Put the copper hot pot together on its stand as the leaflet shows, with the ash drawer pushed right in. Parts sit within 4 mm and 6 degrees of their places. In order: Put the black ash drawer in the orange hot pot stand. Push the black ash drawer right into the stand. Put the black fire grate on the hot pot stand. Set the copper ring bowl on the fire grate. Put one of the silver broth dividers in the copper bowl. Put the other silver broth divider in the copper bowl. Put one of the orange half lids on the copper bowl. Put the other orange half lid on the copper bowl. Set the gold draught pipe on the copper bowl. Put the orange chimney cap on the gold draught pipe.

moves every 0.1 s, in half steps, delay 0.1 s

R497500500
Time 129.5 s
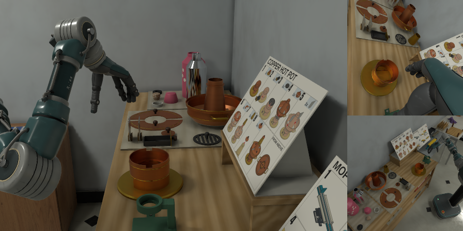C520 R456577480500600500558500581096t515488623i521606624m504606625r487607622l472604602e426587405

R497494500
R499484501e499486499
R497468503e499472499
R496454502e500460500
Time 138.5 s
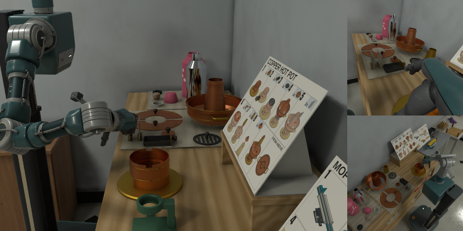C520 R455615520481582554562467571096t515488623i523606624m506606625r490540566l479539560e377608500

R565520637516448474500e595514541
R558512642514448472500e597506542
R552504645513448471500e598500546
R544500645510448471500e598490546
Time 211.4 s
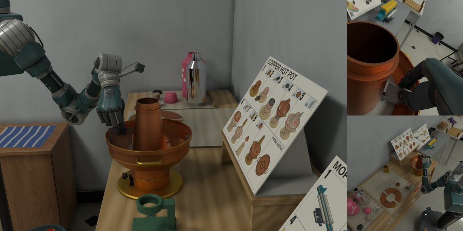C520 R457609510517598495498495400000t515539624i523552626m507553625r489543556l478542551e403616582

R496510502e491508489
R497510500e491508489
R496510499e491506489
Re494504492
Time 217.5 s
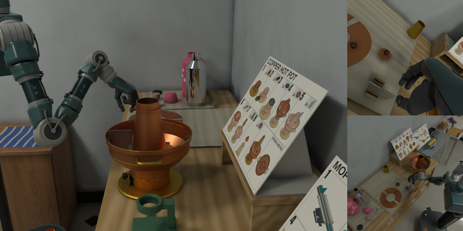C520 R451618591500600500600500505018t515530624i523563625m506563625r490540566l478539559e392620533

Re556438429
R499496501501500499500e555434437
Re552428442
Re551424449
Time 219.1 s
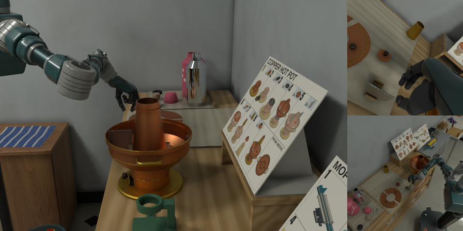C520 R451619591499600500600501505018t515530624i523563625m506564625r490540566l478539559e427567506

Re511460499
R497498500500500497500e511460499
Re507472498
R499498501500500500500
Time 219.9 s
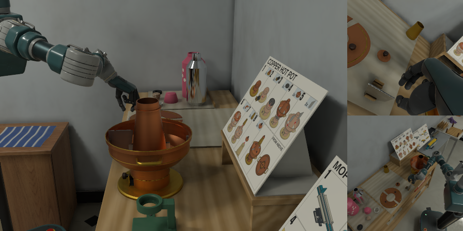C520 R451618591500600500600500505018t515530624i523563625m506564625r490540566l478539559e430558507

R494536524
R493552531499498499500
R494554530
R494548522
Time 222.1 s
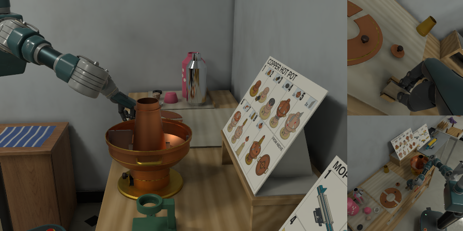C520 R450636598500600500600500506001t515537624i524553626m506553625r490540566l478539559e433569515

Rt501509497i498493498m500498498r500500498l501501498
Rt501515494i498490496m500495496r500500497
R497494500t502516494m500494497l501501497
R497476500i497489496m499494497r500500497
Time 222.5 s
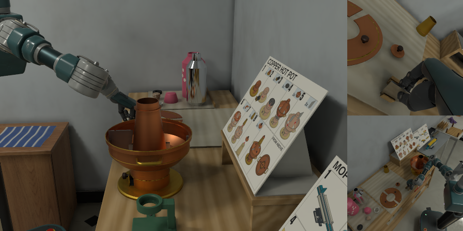C520 R450636598500600500600500506000t515539624i525552626m506552624r490540564l479540557e433569515

R499454501r500500497l500500498
R503440497500498500500l500500498
R511436491500496500500t501516494r500500497l500500498e498460479
R533434476500488500500
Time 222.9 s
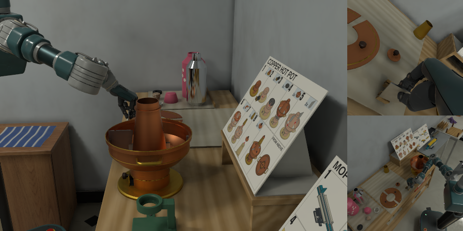C520 R451627597500600500600500507000t515538624i524550626m506552624r490540561l479540555e433566514

R552434464500476500500i498492497r500501497l500501498
R560438455500468500500
R560444452501464499500
R559448453501462499500t503517494r500501498l500501498
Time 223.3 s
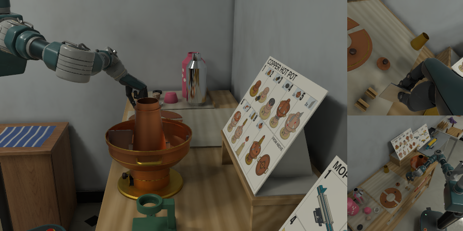C520 R462615589500600500597500524000t514538624i524550626m506553624r490541558l478541552e428554503

R559448453500462497500
R557448452500462497500
R556450451501462499500r500502499
R554448446501462499500
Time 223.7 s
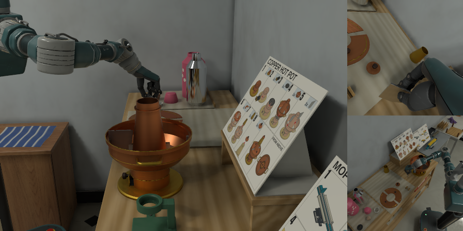C520 R475604579501600500587499550000t515538624i525550626m506553624r490542556l478542551e418546493

R553448445501462499500
R550450445501460499500
R548452444501460499500
R545452441501462499500
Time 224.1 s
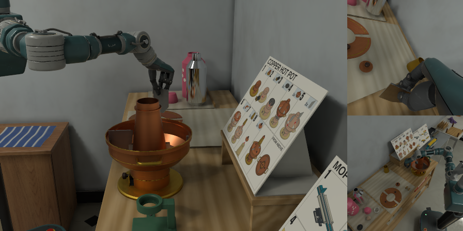C520 R486594568502600502570497571000t515538624i525550626m506553624r490543556l478542551e413543489

R544452437501462499500
R539456433501460499500
R536460430501460499500i497491496
R532468426500460500500
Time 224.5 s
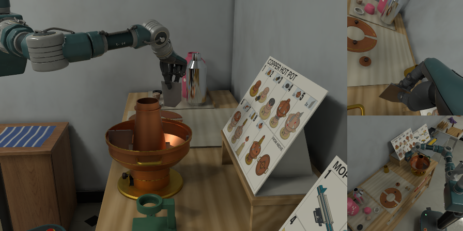C520 R496585554502600504549496587000t515538624i525550626m506553624r490543556l478542551e414543490

R527474422500462500500
R520486416501462499500t504518493i497494497
R510498412501462499500
R500514414500460500500
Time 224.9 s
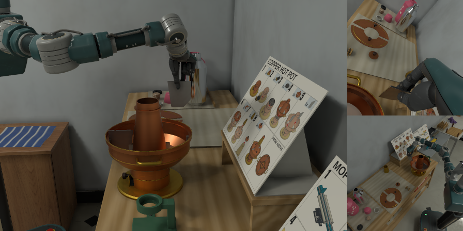C520 R502581537501600505523495597000t514537624i524548625m506553625r490543556l478542551e420545494

R492530420499462499500
R485550427499468499500
R479562437499474499500e515508513
R481558458500484500500
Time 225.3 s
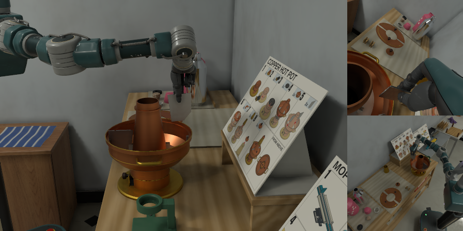C520 R501589521500600506499494600000t514537624i523548625m506553625r490543556l478542551e424547498

R488544481
R493526496
R494508500497500500500
hold
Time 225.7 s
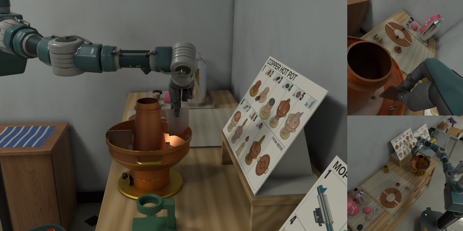C520 R500597516500600506494494600000t514537624i523548625m506553625r490543556l478542551e425548499

hold
Rt506518493i499495498
hold
hold
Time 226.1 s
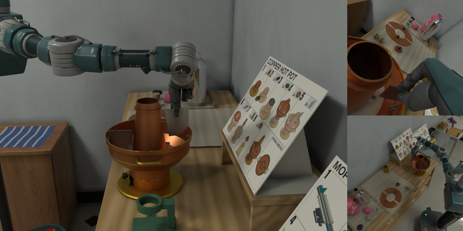C520 R500597516500600505494495600000t514538624i523548625m506553625r490543556l478542551e424548499

R493498502
hold
hold
hold
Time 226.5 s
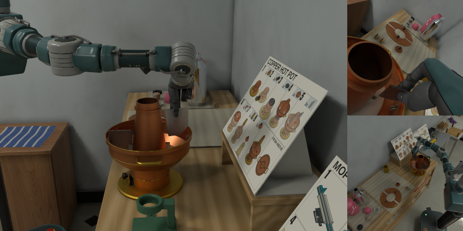C520 R499597516500600505494495600000t515538624i524548625m506553625r490543556l478542551e424548499

R496500499499508499500
R496502499497516500500
R493504496496522499500
R494504497494522500500
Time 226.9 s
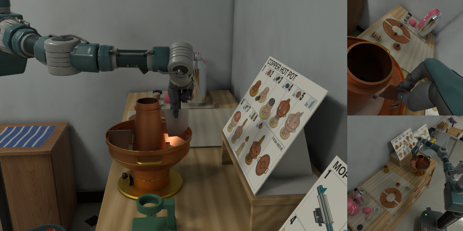C520 R499598516500600504501496600000t515538624i524548625m506553625r490543556l478542551e422547497

R494504497496520499500
R496502499496514499500
R496500499499508499500
hold
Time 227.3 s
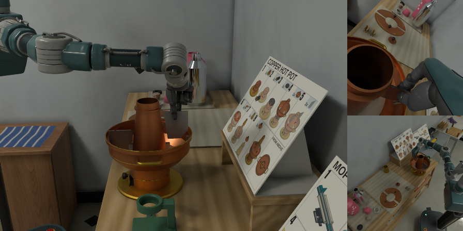C520 R499599515501600501513499599000t515538624i524549625m506553625r490543556l478542551e418545493

hold
R496498502
R496502502
R494508503
R494510503500498500500
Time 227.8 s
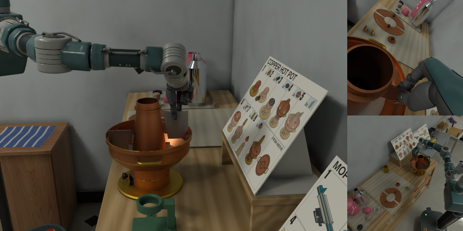C520 R499599515501600501514499599000t515538624i524549625m506553625r490543556l478542551e418545493

R494510500
R496510502t505519492
R496510502
R496508502
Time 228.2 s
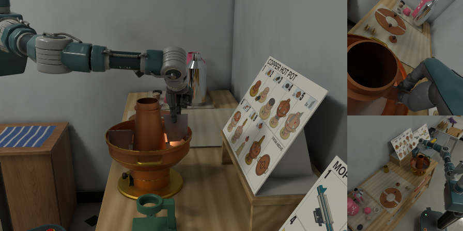C520 R499602515500600501513499599000t515538624i524549625m506553625r490543556l478542551e418545493

R496508502
R497510500
R497510500
R497510500
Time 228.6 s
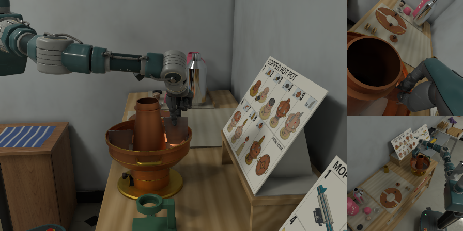C520 R499604515500600501513499599000t515538624i524549625m506553625r490543556l478542551e418546493

R496508502
R496508502
R496510502
R496510502
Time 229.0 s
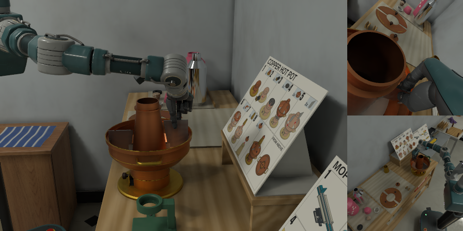C520 R499607515501600501513499599000t515538624i524549625m506553625r490543556l478542551e418546493

R496510502
R496510502
R496510502
R496510502
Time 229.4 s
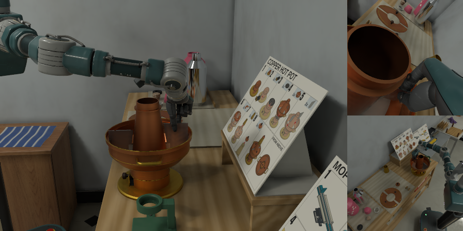C520 R499609515500600501513499599000t515538624i524549625m506553625r490543556l478542551e419547494

R496508502
R497508500
R497510500
R496510502
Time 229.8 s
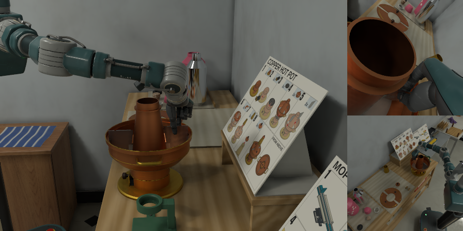C520 R499612515501600501513499599000t515538624i524549625m506553625r490543556l478542551e419547494

R496506502
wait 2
Rt505517494m500494498
Rt502508498i499498499m500497499
Rt500499500i500501500m499500500
